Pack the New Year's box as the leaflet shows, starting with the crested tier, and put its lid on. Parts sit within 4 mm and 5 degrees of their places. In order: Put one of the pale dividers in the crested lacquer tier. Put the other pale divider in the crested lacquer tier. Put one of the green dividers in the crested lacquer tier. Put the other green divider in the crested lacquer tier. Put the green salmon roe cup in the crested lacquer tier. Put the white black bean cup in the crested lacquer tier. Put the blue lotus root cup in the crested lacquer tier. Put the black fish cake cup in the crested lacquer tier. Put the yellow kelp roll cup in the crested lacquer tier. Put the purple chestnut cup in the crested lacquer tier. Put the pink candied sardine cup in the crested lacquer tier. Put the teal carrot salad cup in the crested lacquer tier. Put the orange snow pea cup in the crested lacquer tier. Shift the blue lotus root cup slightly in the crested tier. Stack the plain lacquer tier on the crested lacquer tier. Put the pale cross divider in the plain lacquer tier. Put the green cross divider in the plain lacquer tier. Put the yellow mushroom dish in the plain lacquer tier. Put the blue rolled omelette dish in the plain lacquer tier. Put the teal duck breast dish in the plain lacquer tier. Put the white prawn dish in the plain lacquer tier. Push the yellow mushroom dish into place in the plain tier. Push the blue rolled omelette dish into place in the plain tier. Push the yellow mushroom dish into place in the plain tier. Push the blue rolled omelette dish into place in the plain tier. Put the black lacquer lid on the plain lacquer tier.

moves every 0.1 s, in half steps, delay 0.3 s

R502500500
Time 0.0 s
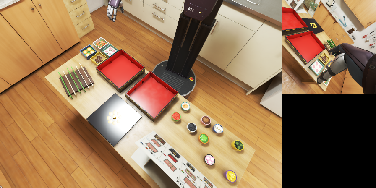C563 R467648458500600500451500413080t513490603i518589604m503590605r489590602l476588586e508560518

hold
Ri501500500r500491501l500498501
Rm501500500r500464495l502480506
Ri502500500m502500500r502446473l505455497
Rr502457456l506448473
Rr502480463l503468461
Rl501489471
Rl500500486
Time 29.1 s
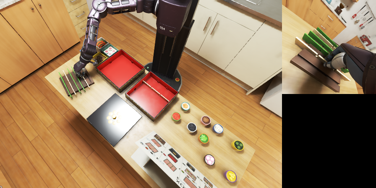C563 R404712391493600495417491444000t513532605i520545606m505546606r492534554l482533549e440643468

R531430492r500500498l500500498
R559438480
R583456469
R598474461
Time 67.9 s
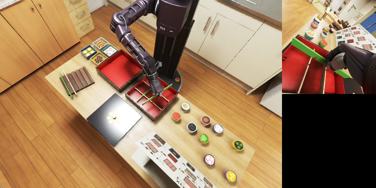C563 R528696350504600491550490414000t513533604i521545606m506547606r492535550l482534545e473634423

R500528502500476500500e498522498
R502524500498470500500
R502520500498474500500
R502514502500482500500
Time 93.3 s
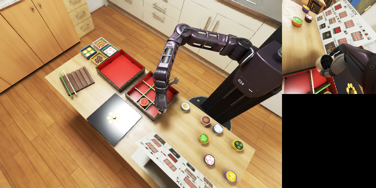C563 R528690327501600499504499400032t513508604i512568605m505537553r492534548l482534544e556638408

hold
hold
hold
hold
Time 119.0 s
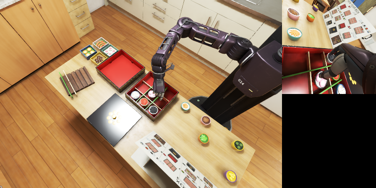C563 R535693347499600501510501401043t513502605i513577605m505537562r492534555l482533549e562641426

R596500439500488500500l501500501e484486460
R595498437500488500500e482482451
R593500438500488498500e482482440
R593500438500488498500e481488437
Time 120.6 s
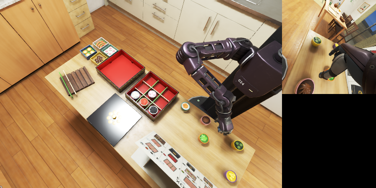C563 R613693297499600501544501410043t513502605i513577605m505537562r492534555l483533550e560633363

R576520452500490500500
R560526463500492500500
R538532476
R518528488
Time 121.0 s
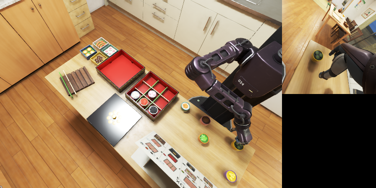C563 R631695285500600501551500414043t513502605i513577605m505537562r492534555l483533550e569637345

hold
hold
hold
hold
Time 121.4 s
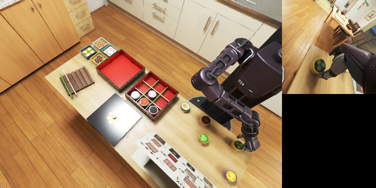C563 R638701281500600501553501415043t513502605i513577605m505537562r492534555l483533550e573641339

hold
R500502502
hold
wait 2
R502512500e496530501
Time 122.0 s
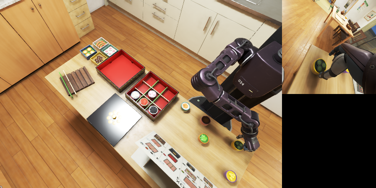C563 R638701281500600500553500415043t513502605i513577605m505537562r492534555l483533550e573641340

R502526500e495554505
R500538500498498500500e495554507
R500542500
R500540500
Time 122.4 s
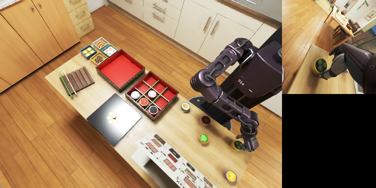C563 R638703281500600501553500415043t513502605i513577605m505537562r492534555l483533550e572647340

R502532500
R500518502
hold
hold
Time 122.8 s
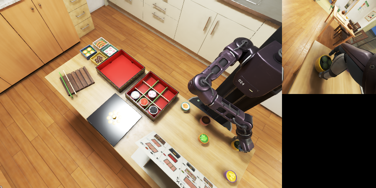C563 R638711281500600500554500416043t513502605i513577605m505537562r492534555l483533550e573654341

R502498500
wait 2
Rt500504500i500496500
hold
Rt500504500i500496500
Rt500504500i500496500
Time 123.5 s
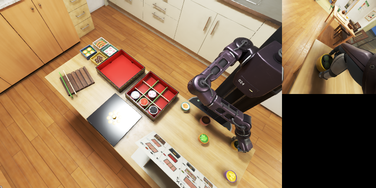C563 R638712281500600500554500416040t513503605i513575606m505537562r492534555l483533550e573654341

Ri500496500
Rt500503500i500496500
Rt500499500i500499500
Rt500504500i500495500m500500499l500500499
Rt501509500i501491500m500500497r500500497l500500498
Rt501512499i501488499
R502498500m500500497l500500498
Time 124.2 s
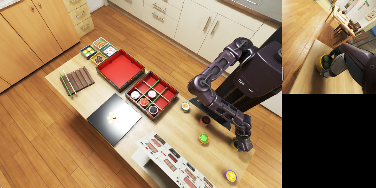C563 R638712281500600500554500416034t513507605i513571605m505537562r492534555l482533550e573654341

R502480500t500513499i501488499m500500497r500500498l501500498
R498460500r500500498
R478448513500504500500m500500497r500500498l500500498
R453444530500508500500r500500498l500500498
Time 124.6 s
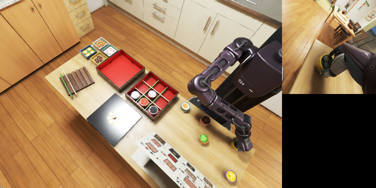C563 R638711281500600500554500416032t513508605i513569605m505537558r492534552l482533547e573653341

R430454545500510500500
R417470554500512500500t501513499m500500498r500500498l500501498
R410480557502514500500
R410486557502514500500e459474598
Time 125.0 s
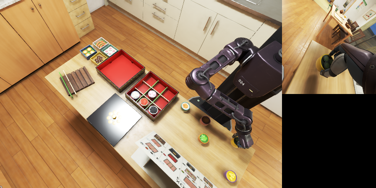C563 R629700286500600499550500413032t512508605i513569606m505537556r492534550l482533545e566646349

R410486557500514502500m500501498r500501499l500501499
R410486557500514502500
R410486557502514500500
R409488555502512500500
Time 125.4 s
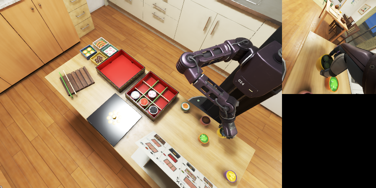C563 R609697298500600499541500409032t513508605i513569606m505537554r492534549l482534544e557642370

R411488555500512502500r500501499
R411486555500514502500
R410486557502514500500
R409486555502514500500e513494583
